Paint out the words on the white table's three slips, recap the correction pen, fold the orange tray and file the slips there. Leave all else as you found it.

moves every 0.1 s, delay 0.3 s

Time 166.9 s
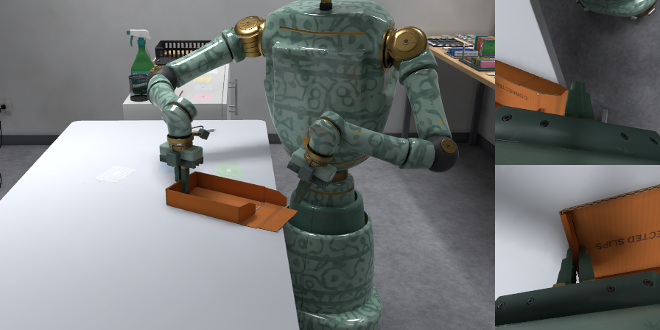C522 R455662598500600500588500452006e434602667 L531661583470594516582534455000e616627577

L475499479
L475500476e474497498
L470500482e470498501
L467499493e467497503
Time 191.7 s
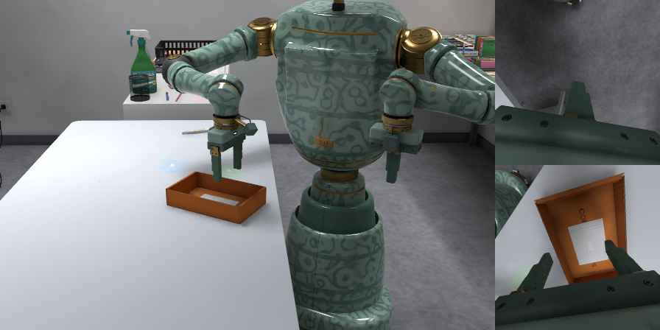C522 R490645586501600500449500414086e453590649 L587635552500600500588500452000e657595567

B471538500
B473535500
B475532500
B479527500
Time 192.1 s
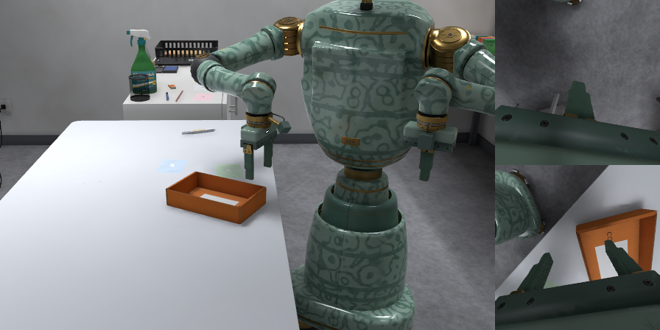C522 R511644590500600500449500414086e474590652 L609635556499600500588500452000e678595571

B485520500
B490513500
hold
hold
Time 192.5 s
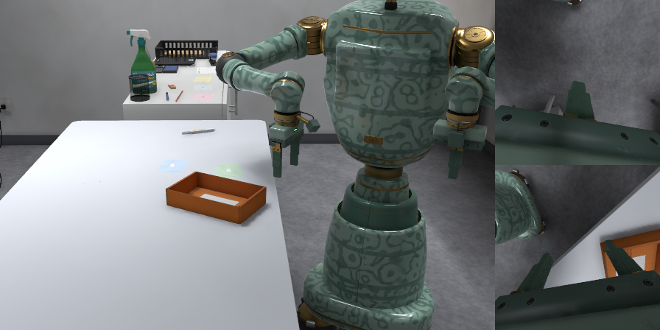C522 R527644592500600500449500414086e489590654 L624635558499600500588501452000e693595573

hold
hold
hold
hold
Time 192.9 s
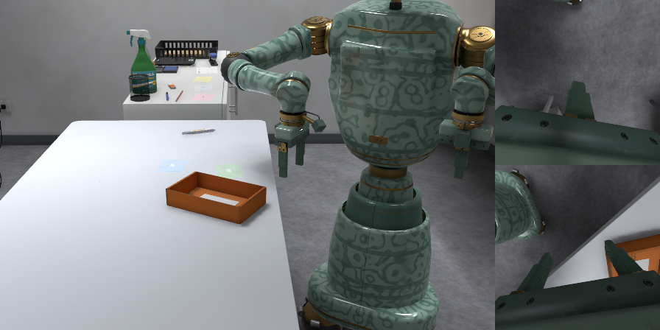C522 R528644592500600500449500414086e490590655 L625635558500600500588500452000e695595573

hold
R487501515500507500503
R475502529500515500504
R470502535500517500500
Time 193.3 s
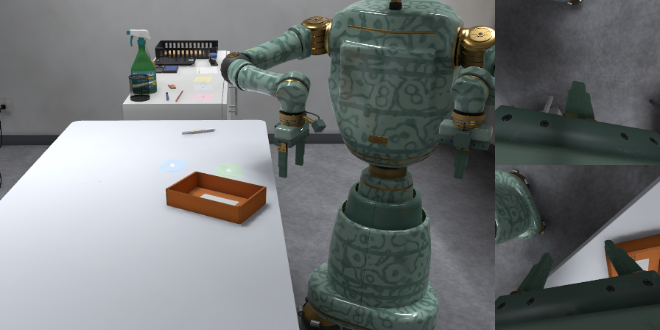C522 R528644592500600500449500414086e490590655 L625635558500600500588500452000e695595573

R471502534500517500500
R471503534501517500500
R471503534501517500504
R470503534501517500500
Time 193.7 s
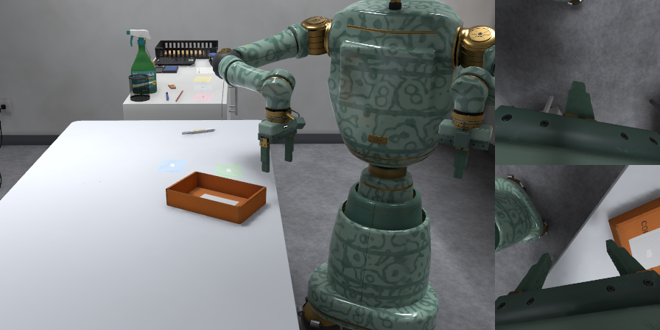C522 R516645606500600499430500428090e482589671 L625635558499600500588500452000e695595573

R470502534500517500500
R471502534500517500500
R471502534501517500505
R471502533501517500500
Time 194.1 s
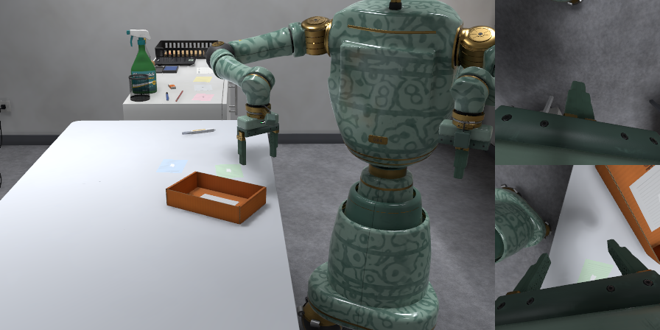C522 R503647621500600500414500449094e477586689 L625635558499600500588500452000e695595573

R470503533500517501500
R471503534500517501500
R473502532500516500500
R483501519500509500500
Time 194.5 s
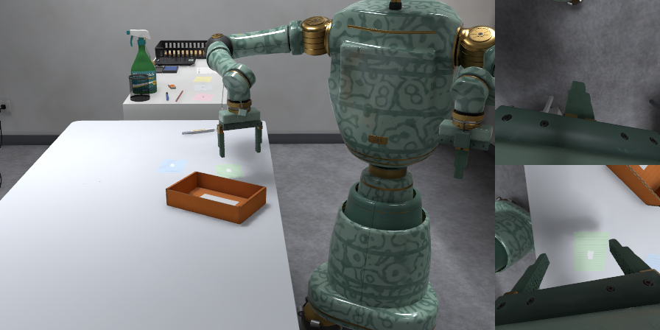C522 R490648636500600500404500473099e476583707 L625635558499600500588500452000e695595573

R494500506501503500503
hold
hold
hold
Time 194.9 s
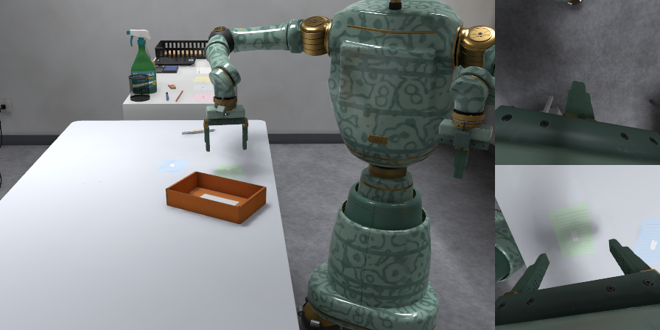C522 R482649645500600500401500488102e478580716 L625635558499600500588500452000e695595573

hold
hold
R502516497
R504532495500501500500
R504535495
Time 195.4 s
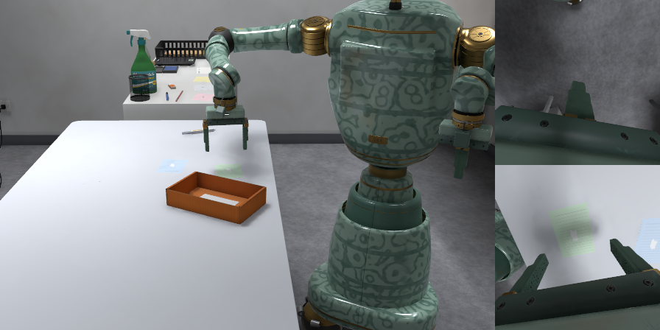C522 R482649645500600500401500488102e478580716 L625635558500600500588500452000e695595573

R503529496
R502520498
R501513500
hold
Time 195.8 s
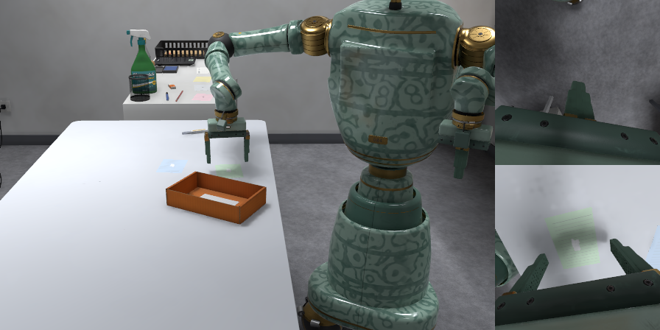C522 R484661642501600501401501489102e477586711 L625635558500600500588500452000e695595573

R501504501
hold
hold
R500504501500500500500
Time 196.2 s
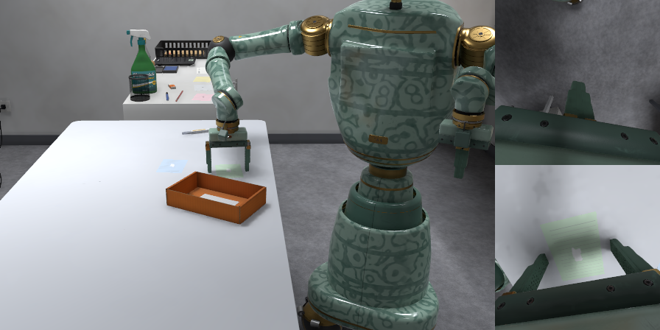C522 R484665642500600500401500489102e477587710 L625635559499600500588500452000e695595573

R500504501500500500481
hold
hold
hold
R500504501500500500492
